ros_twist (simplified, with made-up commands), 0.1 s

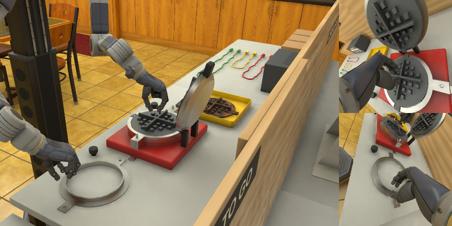R 423 -398 867, 0 0 -100, 50 87 0, 16, tips 15 31 124, 24 62 125, 6 62 125, -10 40 66, -22 39 60. L 499 -11 936, 0 0 -100, -80 -60 0, 13, tips 15 -33 123, 23 -61 125, 6 -61 124, -10 -40 65, -21 -39 59. Base. Camera 1051 -922 1484, -42 78 -47, 87 49 3

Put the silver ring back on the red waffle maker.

right_twist: {linear: {x: 0.000, y: 0.004, z: -0.004}, angular: {x: 0.00, y: 0.00, z: 0.00}}
right_gripper: {position: 0.016}
right_thumb: {thumb_x: 0.000, thumb_y: 0.000, thumb_z: 0.000}
right_index: {index_x: 0.000, index_y: 0.000, index_z: 0.000}
right_middle: {middle_x: 0.000, middle_y: 0.000, middle_z: 0.000}
right_ring: {ring_x: 0.000, ring_y: 0.000, ring_z: 0.000}
right_little: {little_x: 0.000, little_y: 0.000, little_z: 0.000}
left_twist: {linear: {x: -0.026, y: -0.091, z: 0.003}, angular: {x: 0.00, y: 0.00, z: -0.73}}
left_gripper: {position: 0.000}
left_thumb: {thumb_x: 0.000, thumb_y: 0.000, thumb_z: 0.000}
left_index: {index_x: 0.000, index_y: 0.000, index_z: 0.000}
left_middle: {middle_x: 0.000, middle_y: 0.000, middle_z: 0.000}
left_ring: {ring_x: 0.000, ring_y: 0.000, ring_z: 0.000}
left_little: {little_x: 0.000, little_y: 0.000, little_z: 0.000}
cmd_vel: {linear: {x: 0.000, y: 0.000}, angular: {z: 0.00}}
